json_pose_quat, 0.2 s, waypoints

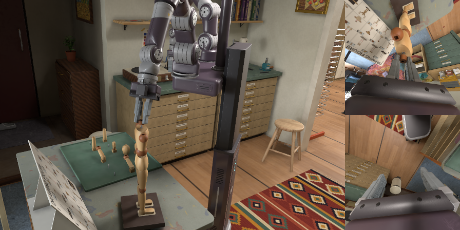R 305 -276 359, 0 0 -100, 0 100 0, 94. L 49 640 404, -5 42 -91, -99 -11 1, 19. Base. Camera -376 1427 799, 34 -86 -39, -92 -38 4
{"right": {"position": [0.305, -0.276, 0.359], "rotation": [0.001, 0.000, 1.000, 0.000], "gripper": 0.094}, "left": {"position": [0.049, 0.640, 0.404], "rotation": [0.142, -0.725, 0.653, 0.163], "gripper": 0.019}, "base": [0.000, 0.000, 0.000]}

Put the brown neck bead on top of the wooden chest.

{"right": {"position": [0.305, -0.277, 0.359]}, "left": {"position": [0.049, 0.640, 0.399], "rotation": [0.143, -0.722, 0.657, 0.165], "gripper": 0.013}}
